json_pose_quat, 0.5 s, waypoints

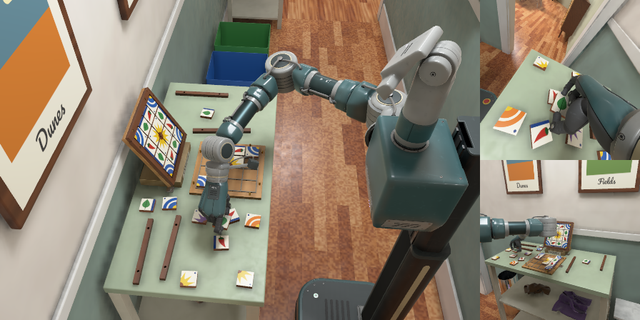R 474 5 54, -13 3 -99, 16 99 1, 24, tips 17 20 107, 17 74 107, 7 45 63, -10 42 57, -22 41 51. Base. Camera 357 698 1105, 7 -67 -74, -100 -9 0
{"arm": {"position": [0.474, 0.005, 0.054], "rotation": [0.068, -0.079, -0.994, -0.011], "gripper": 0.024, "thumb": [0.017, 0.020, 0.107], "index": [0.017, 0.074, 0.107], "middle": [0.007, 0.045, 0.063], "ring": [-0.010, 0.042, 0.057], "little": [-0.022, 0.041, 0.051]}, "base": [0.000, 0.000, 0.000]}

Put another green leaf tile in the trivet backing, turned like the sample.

{"arm": {"position": [0.470, -0.063, 0.053], "rotation": [0.066, 0.224, -0.972, 0.014], "gripper": 0.009, "thumb": [0.017, 0.030, 0.104], "index": [0.018, 0.064, 0.105], "middle": [0.007, 0.044, 0.063], "ring": [-0.011, 0.042, 0.056], "little": [-0.021, 0.040, 0.052]}}
